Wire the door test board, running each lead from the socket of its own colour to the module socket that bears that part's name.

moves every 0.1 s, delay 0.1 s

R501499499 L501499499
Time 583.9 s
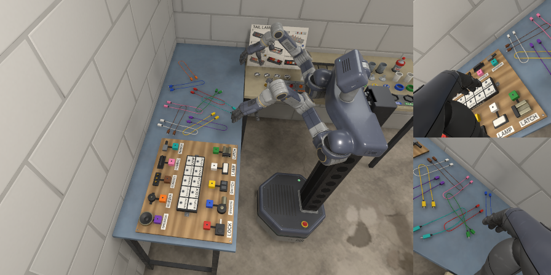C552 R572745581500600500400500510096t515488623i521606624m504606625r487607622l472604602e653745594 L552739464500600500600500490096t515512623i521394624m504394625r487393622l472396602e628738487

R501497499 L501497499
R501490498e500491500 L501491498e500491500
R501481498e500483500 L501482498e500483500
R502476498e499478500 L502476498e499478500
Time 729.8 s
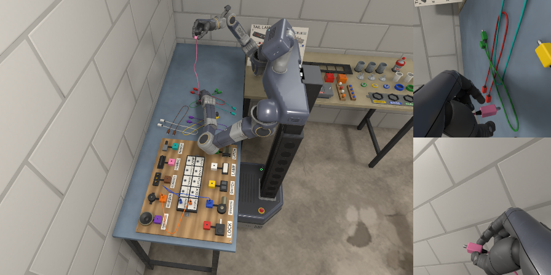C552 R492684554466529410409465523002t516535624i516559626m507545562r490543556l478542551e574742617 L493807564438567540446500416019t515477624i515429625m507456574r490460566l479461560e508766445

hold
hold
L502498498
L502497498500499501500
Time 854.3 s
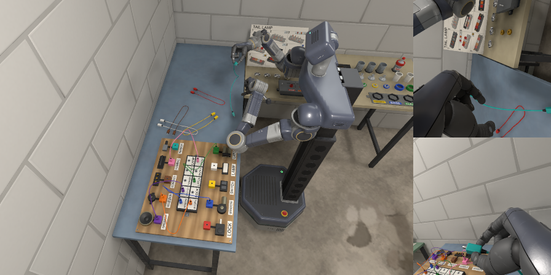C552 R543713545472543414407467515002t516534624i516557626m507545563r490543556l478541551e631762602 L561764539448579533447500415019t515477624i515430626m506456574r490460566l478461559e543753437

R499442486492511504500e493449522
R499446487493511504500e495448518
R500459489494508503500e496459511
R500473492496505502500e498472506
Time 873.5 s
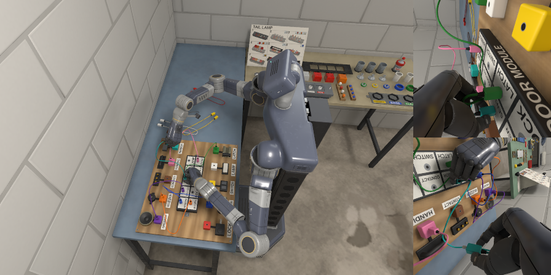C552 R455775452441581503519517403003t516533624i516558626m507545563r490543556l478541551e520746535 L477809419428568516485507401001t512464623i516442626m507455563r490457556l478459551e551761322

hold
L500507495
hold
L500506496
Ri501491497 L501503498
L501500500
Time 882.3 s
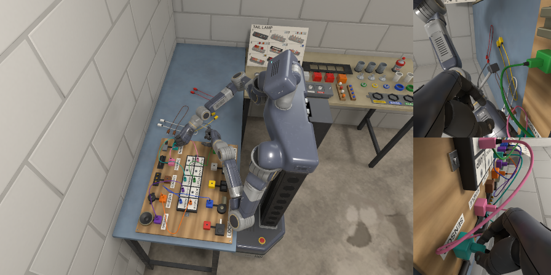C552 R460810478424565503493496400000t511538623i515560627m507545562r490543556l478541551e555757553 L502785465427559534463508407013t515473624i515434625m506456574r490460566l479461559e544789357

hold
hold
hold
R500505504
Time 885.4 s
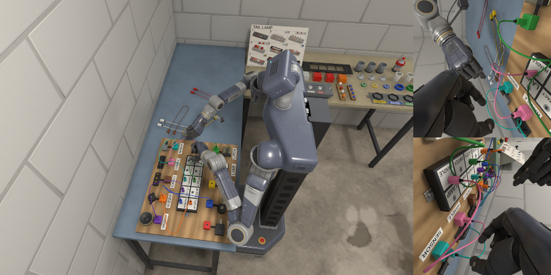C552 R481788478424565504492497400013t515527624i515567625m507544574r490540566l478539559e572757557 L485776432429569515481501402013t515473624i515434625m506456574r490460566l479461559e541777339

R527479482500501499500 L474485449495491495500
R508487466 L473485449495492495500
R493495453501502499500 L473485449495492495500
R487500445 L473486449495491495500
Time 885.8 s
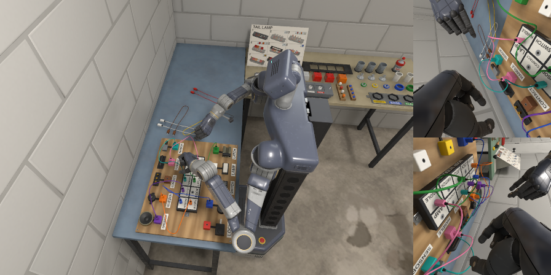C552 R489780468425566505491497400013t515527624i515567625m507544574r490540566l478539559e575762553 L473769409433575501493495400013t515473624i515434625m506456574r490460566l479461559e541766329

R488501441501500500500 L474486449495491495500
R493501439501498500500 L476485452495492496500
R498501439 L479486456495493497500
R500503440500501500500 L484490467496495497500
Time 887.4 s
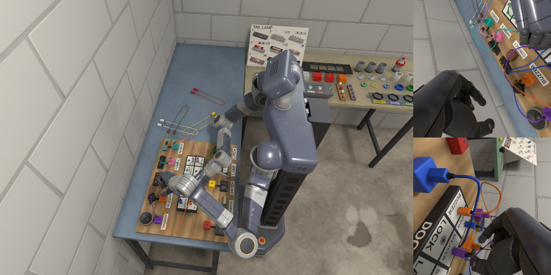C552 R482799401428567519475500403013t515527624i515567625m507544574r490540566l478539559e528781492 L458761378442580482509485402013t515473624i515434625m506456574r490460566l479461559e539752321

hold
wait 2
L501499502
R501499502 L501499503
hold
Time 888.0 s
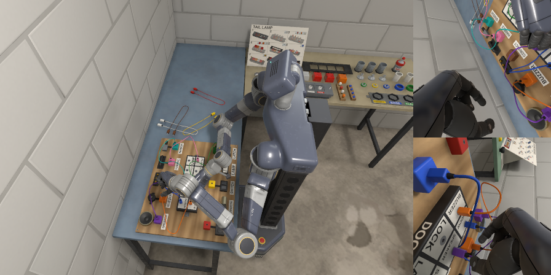C552 R482799401428567519475500403013t515527624i515567625m507544574r490540566l478539559e528781492 L457761378443580482509485402013t515473624i515434625m506456574r490460566l479461559e539752321

R501500502
hold
hold
R499501501t500501500i500499500
R496504502t500508498i501492498m500500499r500500499l501500499
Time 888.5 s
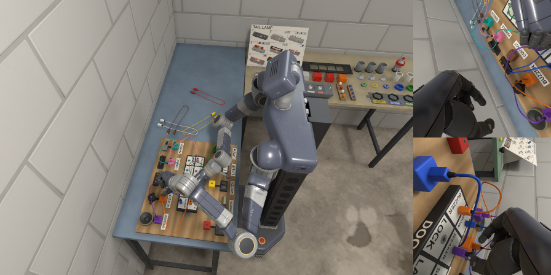C552 R482799401428567519475500403013t515527624i515567625m507544574r490540566l478539559e528781492 L457761378442580482509485402013t515473624i515434625m506456574r490460566l479461559e538752321

R492507504t500503500i500497500m500500501r499500500l501500500
R490509505t500507498i501493498m500500499r500500499
R489508504t501515495i502486495m500500497r500500497l500500498
R490507504t500501500i500498500m499500500r500500501l500500501
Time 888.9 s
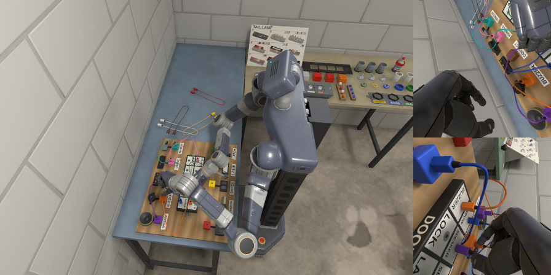C552 R478802402428567519475500403006t515532623i516562625m507543574r490540566l479539559e529781494 L457761378442580482509485402013t515473624i515434625m506456574r490460566l479461559e538752321

R493504503t501507498i501493498m500500499r500500499l500500499e497497503
R497502502t500495502i499505502m500500502r500500502l500500501
R498500501t499492503i499507502l500500501
Rt499489503i499510503m500500502
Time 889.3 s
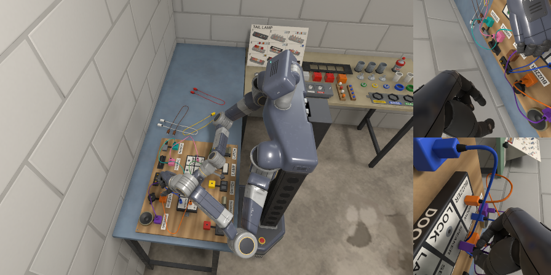C552 R475805403428567519475500403000t516539622i517555623m506543573r490540565l479539558e528781495 L457761378442580482509485402013t515473624i515434625m506456574r490460566l479461559e538752321

Rt499493502i499506502
Rt500498500
Rt500507500i500496500
R502499502i500494500 L502499501
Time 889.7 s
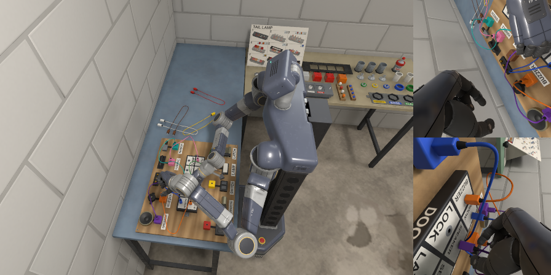C552 R474805403428567519475500403009t515529625i515564626m506544574r490540566l479539560e528781495 L457761378443580482509485402013t515473624i515434625m506456574r490460566l479461559e538752321

Ri501494500
R502500502t500502499i500497499
Rt501508497i502492497m500500498r500500499l500500499
Rt500503499i500496499m500500499r500500499l501500500
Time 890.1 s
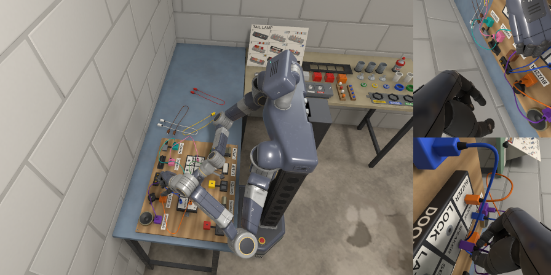C552 R475805403428567519475500403000t515536624i516558626m506544574r490540566l479539560e528781495 L458761378442580482509485402013t515473624i515434625m506456574r490460566l479461559e539752321

Rt501509497i502490497m500500498r500500498l500500498
Rt501515495i502485494m500500497r500500497l501500497
Rt502517494i503483493
R501501502m500500497r500500497l501501497
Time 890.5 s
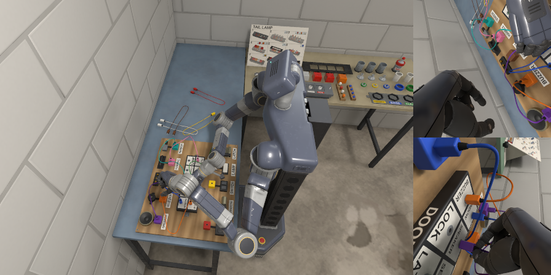C552 R475805403428567519475500403000t515539623i516555625m506544572r490540563l479539557e528781495 L458761378442580482509485402013t515473624i515434625m506456574r490460566l479461559e539752321

R501504502m500500497r500500497
R501506502m500500497l500500498
R502509502m500500497r500500497l500500498
R502512503m500500497l500500498
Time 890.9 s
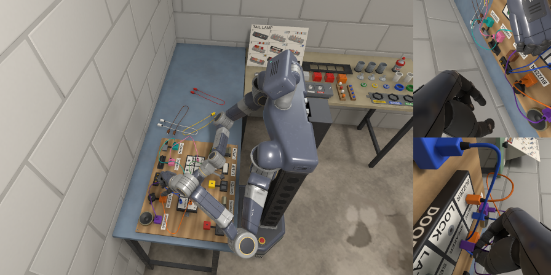C552 R475805404427566518475499403000t515539623i516555625m507544568r490540560l479540555e529781495 L458761378442580482509485402013t515473624i515434625m506456574r490460566l479461559e539752321

R501513503
R501514504t503515494m500500497r500501498l500501498
R501515505
R500515505
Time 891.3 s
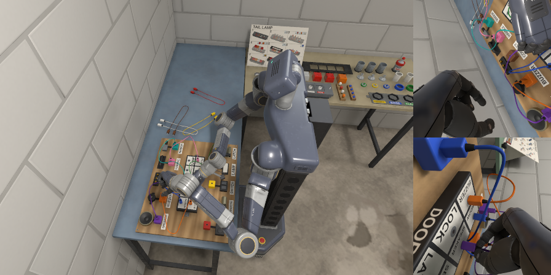C552 R475806403427566517475498403000t513541623i516556625m507544565r490540558l479541552e530782496 L458761378442580482509485402013t515473624i515434625m506456574r490460566l479461559e538752321

Rm500501498r499501499l500501499
hold
hold
R500510504t504513495r500501499
R501505503t503506498i502490496m500500502r500500502l500499501
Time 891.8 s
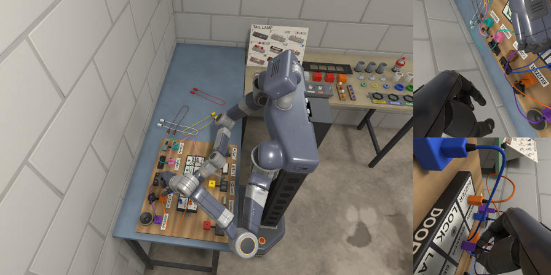C552 R475806403426566517475498403000t513541623i516556625m507545563r490541557l478542551e530782496 L458761378442580482509485402013t515473624i515434625m506456574r490460566l479461559e538752321

R501500502t502494501i500502499m500499507r500499506l501499503
R501496501t502487501i499509500l501498507
R501496501t502486501i499510500l500499504
Ri499510501m500500502r500500502
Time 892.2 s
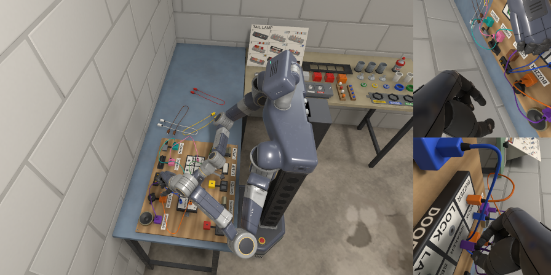C552 R475805404428567519475500403004t515533624i516561625m507544569r490541562l479540556e529782495 L457761378443580482509485402013t515473624i515434625m506456574r490460566l479461559e538752321

Rt500496501i499504501m500500502r500500502l500500502
hold
R501499500i500499500m499500502r500500502
Rt500501500m499500502r500500502l500500501
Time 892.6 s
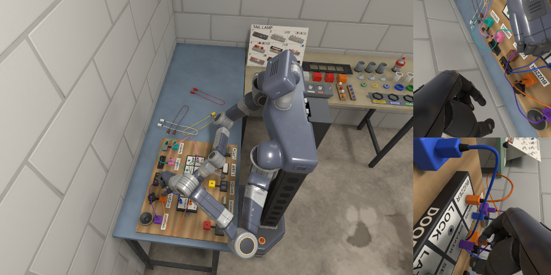C552 R475805404428567519475500403014t515526625i515568626m507544571r490541564l478540558e529781495 L458761378442580482509485402013t515473624i515434625m506456574r490460566l479461559e538752321

R501498501 L501500500
R503493501i500499500m500500502 L501499496500497502500
R505486500l501499501 L501499490501494504500
R511476498 L502499482503491507500e522512499
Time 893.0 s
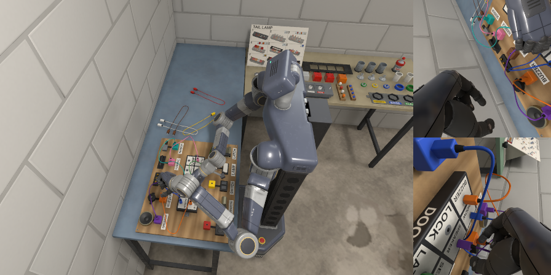C552 R475803404428567519475500403013t515527625i515567626m506544573r490541566l478540559e529781495 L457761377441579481513485402013t515473624i515434625m506456574r490460566l479461559e539753321

R517467495m500500501 L501499474504487510500e530518501
R520467489501497500500 L501499471504486511500e532522505
R519475483501492499500 L501499472504486511500e529522509
R510491478501487498500 L500499479503489509500
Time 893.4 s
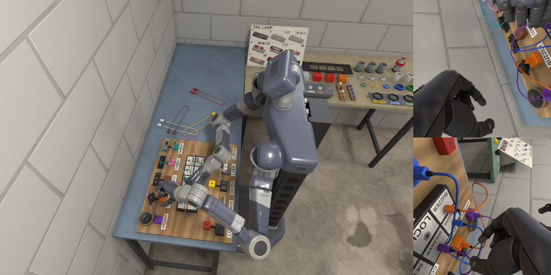C552 R482790399428567516479501402013t515527625i515567626m506544574r490540566l479539560e524778491 L457761365435571473533494406013t515473624i515434625m506456574r490460566l479461559e551760322

R500506475501483498500 L500499488501493505500
R493518480500483499500 L501499495500497502500
R491523489498486501500e499499512 L501499500500499501500
R494521496498491502500
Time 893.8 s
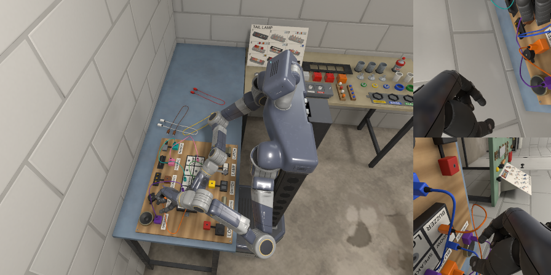C552 R482794389427568500502502400013t515527625i515567626m506544574r490540566l479539560e521774489 L457760359433567469541499409013t515473624i515434625m506456574r490460566l479461559e558766325

R498515500498495502500
R500508501499497501500
hold
hold
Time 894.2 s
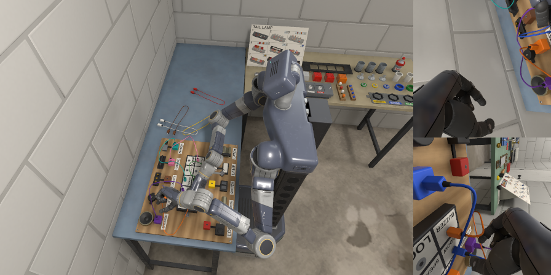C552 R480799388426567493509500400013t515527625i515567626m506544574r490540566l479539560e522775493 L457760359433567469541499409013t515473624i515434625m506456574r490460566l479461559e558766325

Ri500499499
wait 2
R499501501t500502500i500499500
R495504501t501508498i501493499m500500498r500500499l500500499
R491507501t500502499i500501500m500499500r500499500l500501500
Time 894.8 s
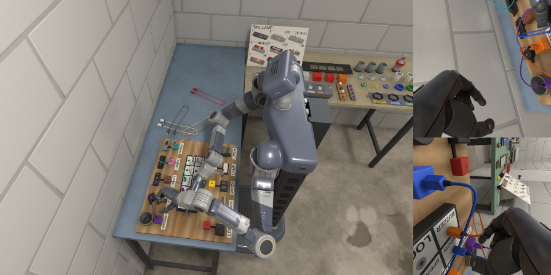C552 R480799388426567493509500400012t515527625i515566625m506544574r490540566l479539560e522775493 L457760359433567469541499409013t515473624i515434625m506456574r490460566l479461559e558766325

R489509501t500508498i501494499m500500499r500500499l500500499
R489509500t499498501i499500501m500500501r500500501l500500501
R490507500t500502500i500496500r500501500l501500500
R493504500t501508498i501490497m500500497r500500498l500501498
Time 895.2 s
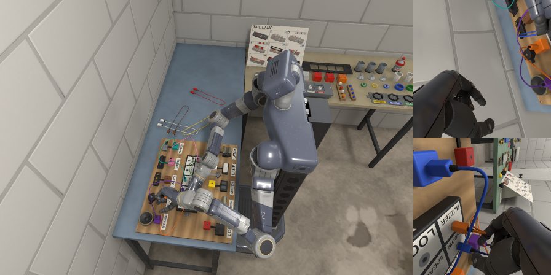C552 R475803388426567493509500400004t515534623i516562625m506543573r490540565l479539559e521775493 L457760359433567469542499409013t515473624i515434625m506456574r490460566l479461559e558766325

R496502500t500498501i500501500m500500501r500500501l501500500
Rm500500501r500500501l500500501
Rt499493502i499508503
R501500501i499505501
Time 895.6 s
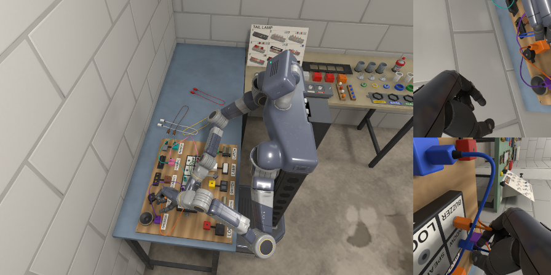C552 R472805388426567493509500400004t515533624i516561625m506543574r490540566l479539559e521774493 L457760359433567469542499409013t515473624i515434625m506456574r490460566l479461559e558766325

Rt500499500i499503501
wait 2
Rt500506500i501492500
Rt500505500i501491499
R502499501t500505500i501491499
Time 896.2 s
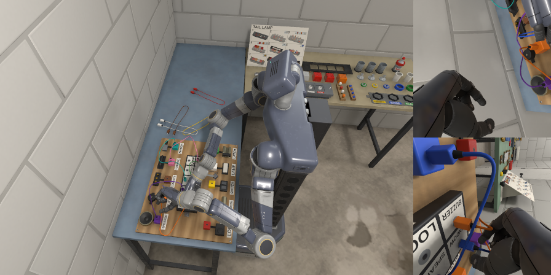C552 R472805388426567493509500400008t515531624i515565626m506543574r490540566l479539560e521774493 L457760359433567469541499409013t515473624i515434625m506456574r490460566l479461559e558766325

Rt500502499i501494498
Rt501507498i502491497m500500498r500500498l500500498
Rt500502499i500497499m499500500r500500499l500500499
Rt500507498i501492498m500500498r500500498l500500498
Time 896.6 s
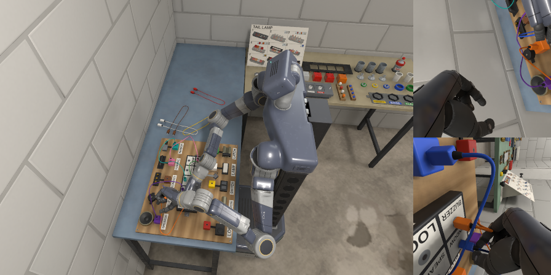C552 R473805388426567493509500400000t515537624i516555625m506543574r490540566l479539560e521774493 L457760359433567469542499409013t515473624i515434625m506456574r490460566l479461559e558766325

Rt501513495i502487495m500500497r500500497l501500497
Rt502514495i503485494
Rt502514495m500500497r500500497
Rt501514495m500500497r500500497l500500498
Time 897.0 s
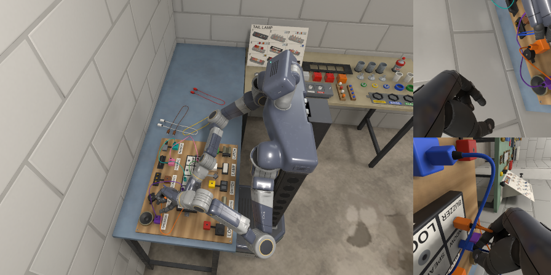C552 R472805388426567493509500400000t516538623i517554625m506544571r490540563l479539556e521774493 L457760359433567469541499409013t515473624i515434625m506456574r490460566l479461559e558766325

Rt501516494i502484493m500500497l500500498
R501501502m500500497r500500497l500501498
R501503502m500500497r500501497l500501498
R501505502m500500497l500501498
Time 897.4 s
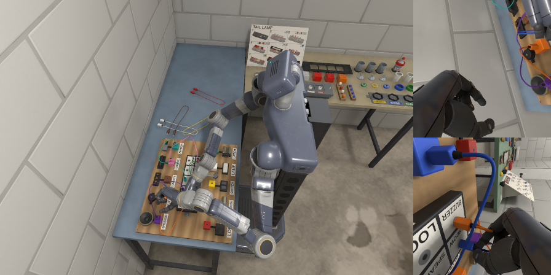C552 R472805388426567493509500400000t515539623i516554625m506544567r490540559l479540554e521774493 L457760359433567469541499409013t515473624i515434625m506456574r490460566l479461559e558766325

R501508503
R501510504m500501497r500501498l500501498
R501513504
R500514504
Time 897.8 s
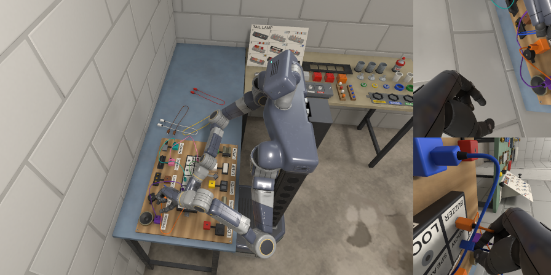C552 R473806388425566492510499400000t514540623i516554625m506544564r490541557l478541552e522775493 L457760359433567469542499409013t515473624i515434625m506456574r490460566l479461559e558766325

R500515505r499501499
R501516505
R501515505502501498500
hold
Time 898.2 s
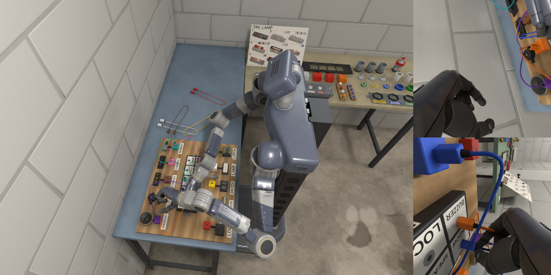C552 R472806388425565491510498401000t513541623i516555625m506545563r490542556l478542551e522776494 L457760359433567469542499409013t515473624i515434625m506456574r490460566l479461559e558766325

hold
R502510504t504513495i503483493r500501500
R502505503t503506498i502491496m500500502r500499502l500499501
R501500502t502494501i500503499m500499504r500499504l501498505
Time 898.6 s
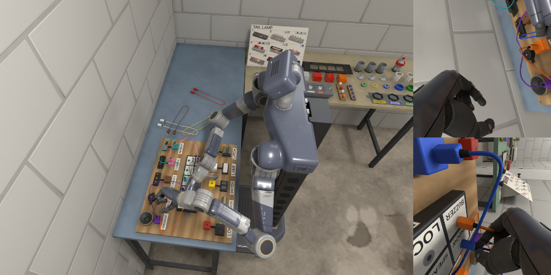C552 R472806388425566492509499400000t513541623i516555625m506545563r490543556l478542551e522776493 L457760359433567469542499409013t515473624i515434625m506456574r490460566l479461559e558766325

R501496501t502487502i499510501m500499509r500498508l501497506
R502496501t502486502i499511501m500499505r500499505l501499507
Ri499511501
R501498501t500496500i499504500m500500502r500500502 L502499500
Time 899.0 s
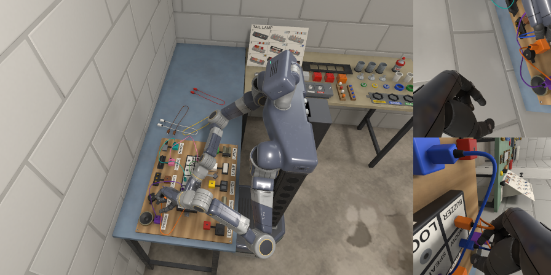C552 R472805388426567493509500400010t515529624i515565626m506544570r490541563l479539558e521775493 L457760359433567469541499409013t515473624i515434625m506456574r490460566l479461559e558766325

Rl500500501
Ri500499500r500500502
Rm500500502r500500502
R502498501i500499500m500500502
R503493501
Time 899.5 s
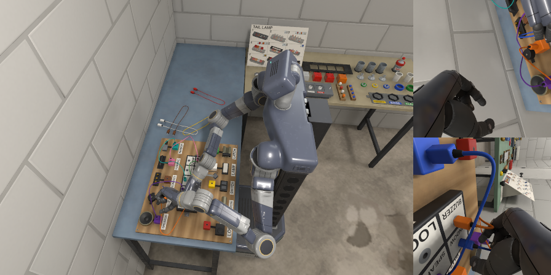C552 R472805388426567493509500400013t515527624i515567626m506543572r490540565l478539559e521775493 L457760359433567469542499409013t515473624i515434625m506456574r490460566l479461559e558766325

R505486501
R511475501
R516466504
R519462510499503499500e494493503
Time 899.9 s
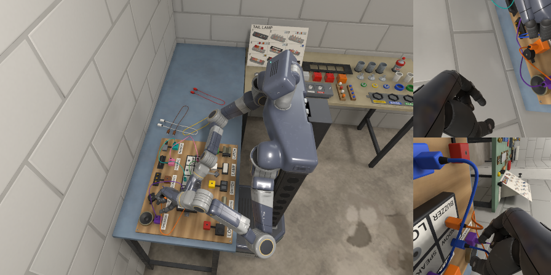C552 R475798388426567493509500400013t515527624i515567626m507543574r490540566l478539559e520773493 L457760359433567469542499409013t515473624i515434625m506456574r490460566l479461559e558766325

R517464518497507497500e497496506
R505469530494513494500
R492473541492518491500 L501499503
R481476549491521490500 L501500511
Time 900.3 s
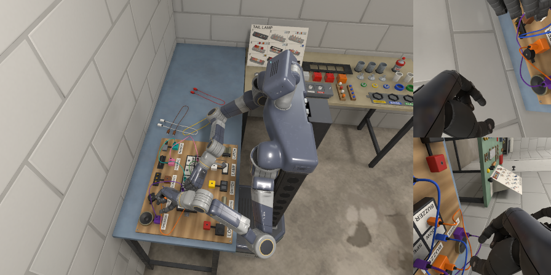C552 R480783396429570498498495400013t515527624i515567626m507543574r490540566l478539559e519773496 L457760359433567469541499409013t515473624i515434625m506456574r490460566l479461559e558766325

R476478553491522489500 L502502521501501500500
R474478554491523489500 L504503535501502499500
R474477553490523490500e500497515 L505504548501502499500
R474477553490523490500 L505505556501502499500
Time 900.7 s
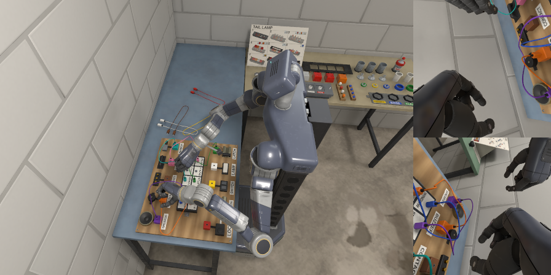C552 R471773419443581508464484408013t515527624i515567626m507543574r490540566l478539559e523775504 L457761368433568470540500408013t515473624i515434625m506456574r490460566l479461559e554767326

R475478554491523489500 L505505559501503499500
R480481551491524489500 L505506559501503499500e463500513
R486485548491525491500 L506506559502503498500
R497492542491525492500 L506505559502503499500
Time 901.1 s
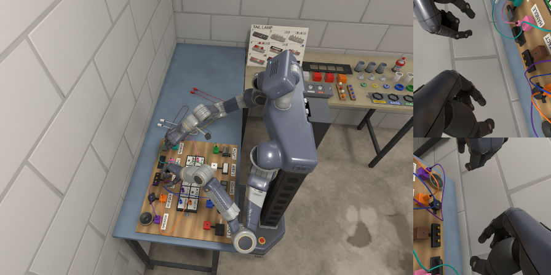C552 R461765440458590512435480426013t515527624i515567626m507543574r490540566l478539559e522772509 L459764390433569474537501407013t515473624i515434625m506456574r490460566l479461559e540768331

R506497537492526493500 L506505558502503499500
R513501534493527493500 L504505554502504497500
R517504532493528493500 L501504548504504495500
R517505531493528493500e506505501 L494503534507505491500
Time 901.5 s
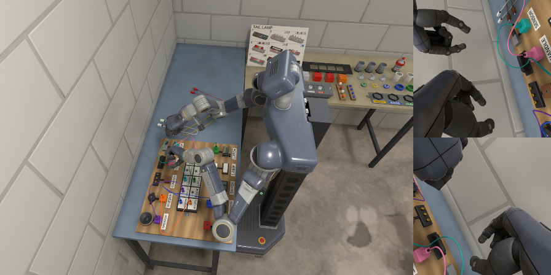C552 R462763460477597512408483465013t515527624i515567626m507543574r490540566l478539559e524773510 L461767419434573479532502405013t515473624i515434625m506456574r490460566l479461559e522768342

R517505530493527494500e505504502 L489501519510506487500
R514504523495522495500 L488500506510506487500
R510503516497516496500 L489499500509505489500
R509502513497513497500e500497506 L490499497508504490500
